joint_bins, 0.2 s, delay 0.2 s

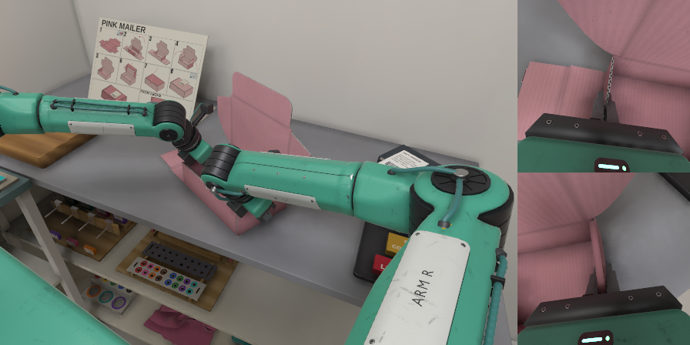R joints 93 8 -106 97 -118 85 -67, 599 35 871, 49 -17 -86, -33 -94 0, 10. L joints 80 51 -90 102 62 -57 39, 686 242 870, 51 -18 -84, -32 -95 0, 2. Torso joints 573. Base. Camera 99 -220 1423, 69 38 -61, 51 -86 4

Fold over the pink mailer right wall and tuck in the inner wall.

130 125 129 125 133 133 123 57 128 128 128 128 128 128 128 0 128 128 128 128
